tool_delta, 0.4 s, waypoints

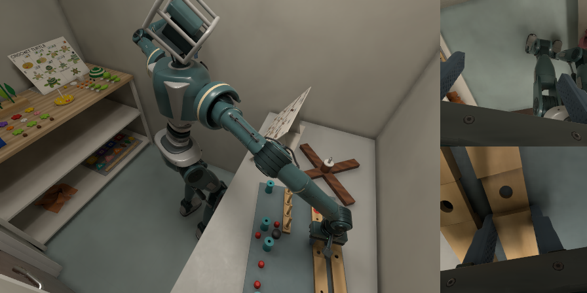R 370 843 313, 0 100 2, -97 0 25, 39. L -177 514 1283, 0 100 1, 60 1 -80, 110. Base. Camera 865, 0 71 70, 100 0 0

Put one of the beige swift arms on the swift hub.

R465516407500500473490 L500500500 B500500500
